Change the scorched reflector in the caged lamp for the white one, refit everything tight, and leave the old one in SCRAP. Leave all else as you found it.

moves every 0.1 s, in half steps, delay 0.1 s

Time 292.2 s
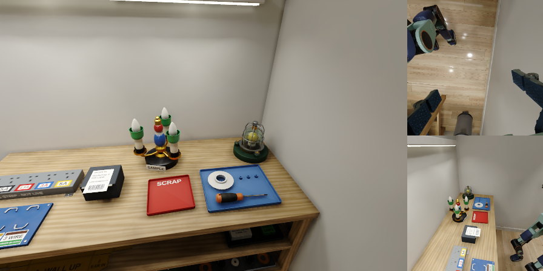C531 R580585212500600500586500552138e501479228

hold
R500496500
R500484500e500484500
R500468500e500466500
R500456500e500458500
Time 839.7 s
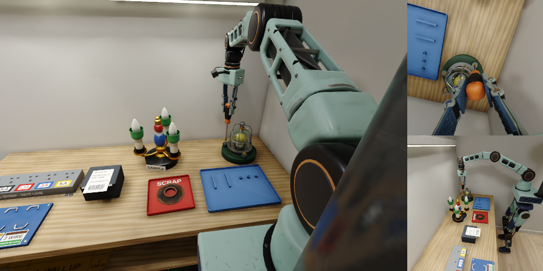C531 R529586457500600500435500576031e537502371

R501516502500550500500
R501510502500594500500
R501508502500614500500
R501508502500620500500
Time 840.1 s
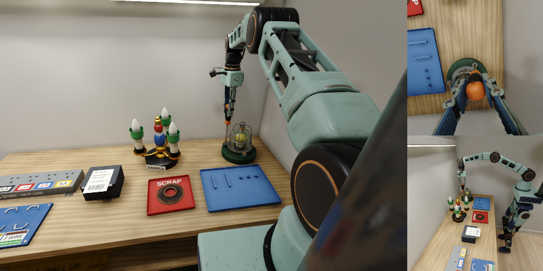C531 R529587457500600500488500599031e536503371

R501508502500620500500
R501508502500618500500
R503508501500618500500
R503508501499618498500e479506498
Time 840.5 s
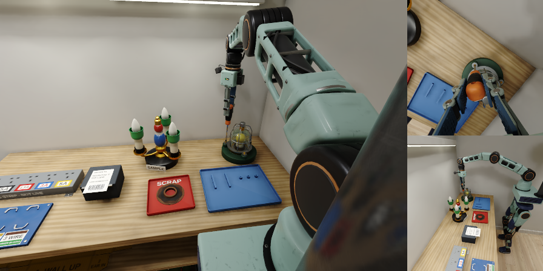C531 R529587458500600500561500579031e534504371

R502508499499620498500e478504499
R502508499499622498500e479504497
R502508499500620500500
R501508497500618500500
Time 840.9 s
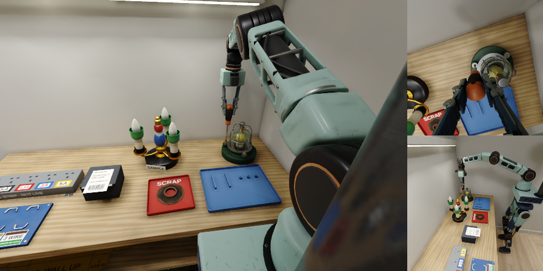C531 R530587458500600500600500491031e529505371

R501508497499620498500
R501508497499620498500
R499508498499620498500
R501508497500620500500
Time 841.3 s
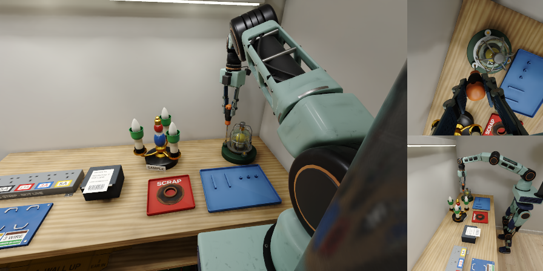C531 R530587457500600500555500417031e527505370

R499508498500620500500
R499510498499620498500
R497510499499618498500
R497510499499620498500
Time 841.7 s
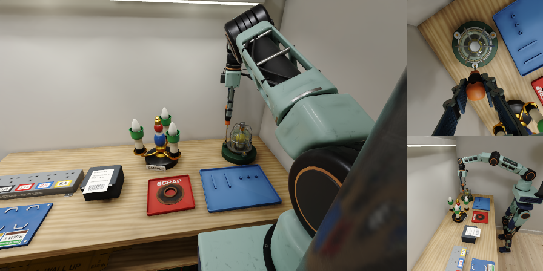C531 R530587457500600500481500402031e525505370

R497510499500620500500
R497508499500612500500
R497498499499570498500
R498488501499518498500
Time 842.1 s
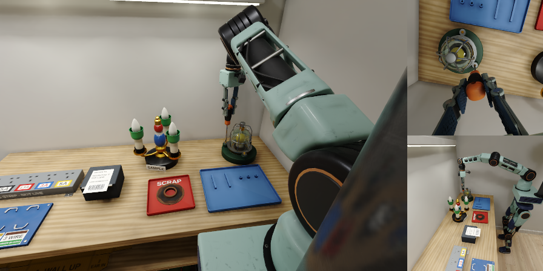C531 R529587457500600500415500447031e522506370

R502488499500456500500e499496498
R504492498500406500500
R502498499500386500500
R501500502500384500500
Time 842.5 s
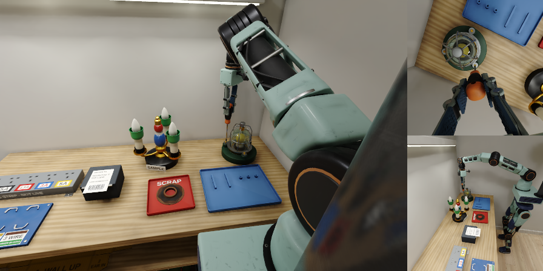C531 R530586457500600500444500417031e522505370

R503500501500382500500
R501498502500382500500
R501498502498384501500
R501500502500382500500
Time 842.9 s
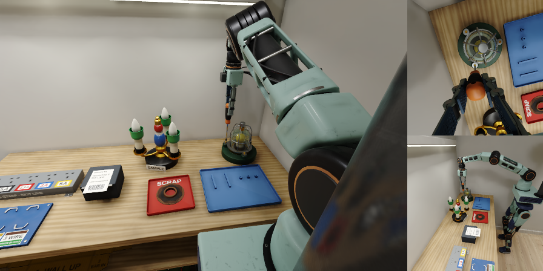C531 R530586457500600500529500404031e525504370

R502502504500382500500
R499498503500384500500
R501498502500382500500
R498498501500382500500
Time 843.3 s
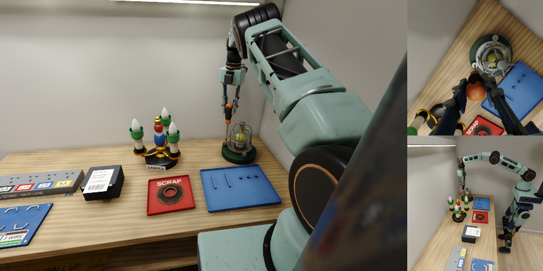C531 R530586457500600500593500463031e529504370

R498500501500382500500
R496500502500380500500e505502502
R498500501500380500500
R498500501499382498500
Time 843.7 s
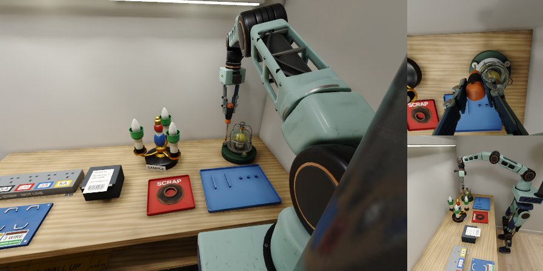C531 R529586458500600500581500559031e531503371

R498498501499382498500
R497500499500382500500
R497500497500382500500
R499498498500382500500
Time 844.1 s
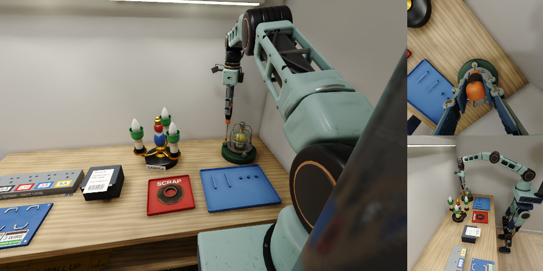C531 R529586458500600500506500600031e534503371

R497500499500380500500
R499502498500390500500
R499510498500432500500
R500518500500484500500
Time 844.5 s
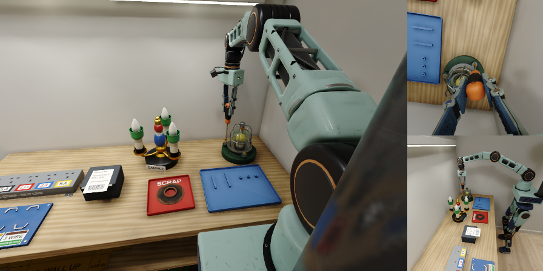C531 R529587457500600500437500577031e537502371

R500516500500544500500
R501510502500592500500
R501508502500614500500
R501508502500616500500
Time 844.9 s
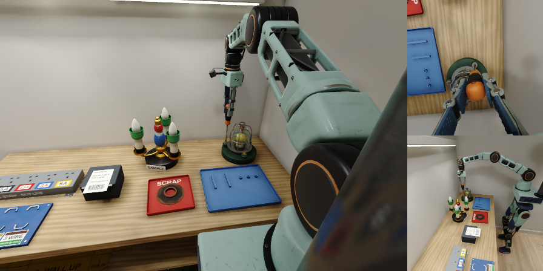C531 R529588457500600500477500597031e536503371

R501508502500616500500
R501508502500618500500
R503508501500618500500
R503508501500618500500
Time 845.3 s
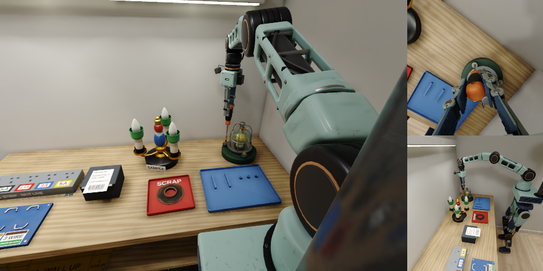C531 R529588458500600500559500580031e533504371

R503508501500618500500e479504498
R502508499500618500500
R500508500499618498500
R500508500499618498500
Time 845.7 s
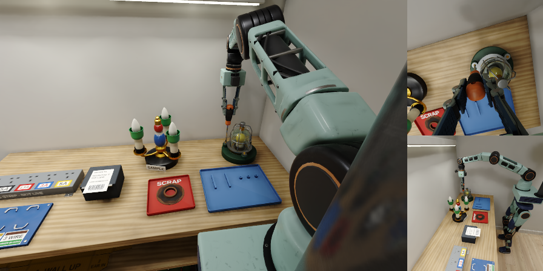C531 R530588457500600500600500506031e530504371

R501508497500620500500
R501508497502618499500
R499508498499618498500
R499508498499618498500
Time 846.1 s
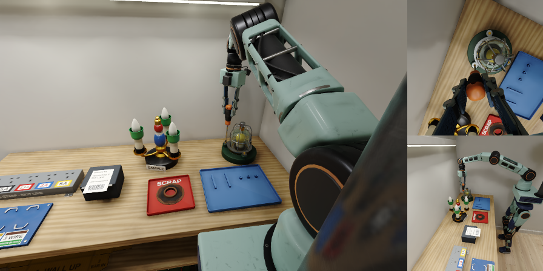C531 R530588457500600500568500427031e527504370

R501508497500618500500
R499508498500614500500
R500508500499588498500
R498508501499558498500
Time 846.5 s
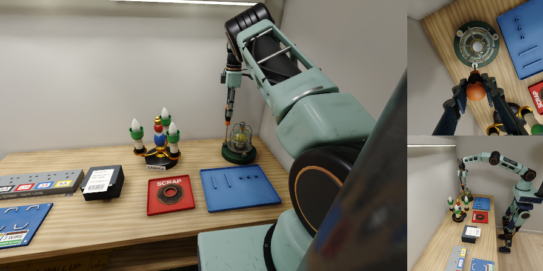C531 R530588457499600500493500400031e525505370

R501500502500480500500
hold
hold
hold
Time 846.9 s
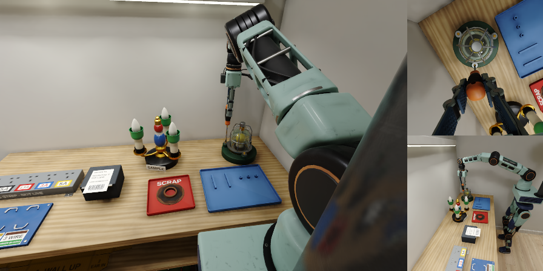C531 R530588457499600500497500400031e525505370

hold
R500500500500508500500
R500498500500514500500
R500488500500510500500
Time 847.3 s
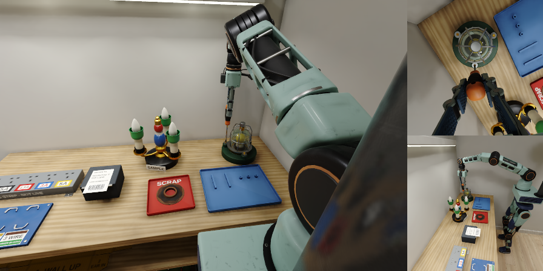C531 R530588457499600500491500400031e525505370

R497474499500502500500
R492464501502486499500
R485466500500470500500
R485480491500452500500
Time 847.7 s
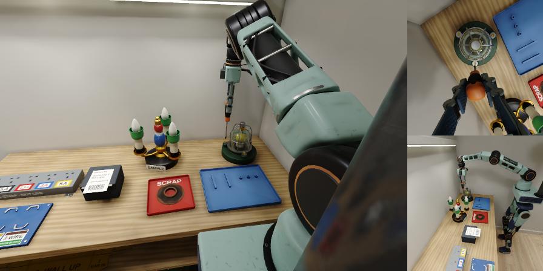C531 R528581457499600500501500400031e525503369

R494494483500436500500
R497498475500426500500
R498498472500420500500
R498500472500420500500
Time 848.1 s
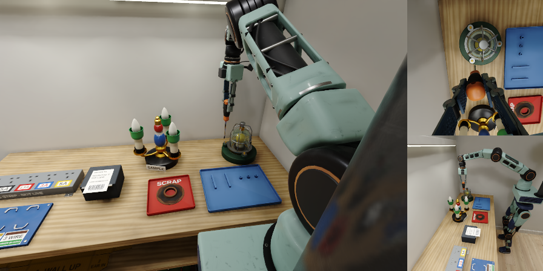C531 R527580452499600500552500415031e524495365

R500500471500418500500
R503500472497418499500
R505498473499418498500
R509500476500418500500
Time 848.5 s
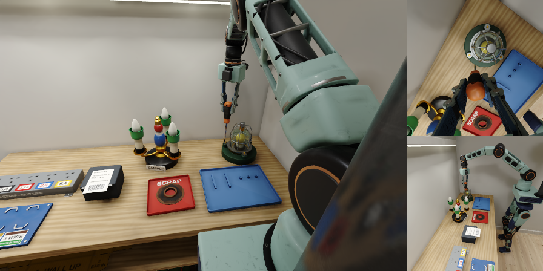C531 R527580447500600499589500454031e525489362

R511498475500418500500e513474485
R514500478498418501500e514480487
R514500478498418501500
R517500479500418500500
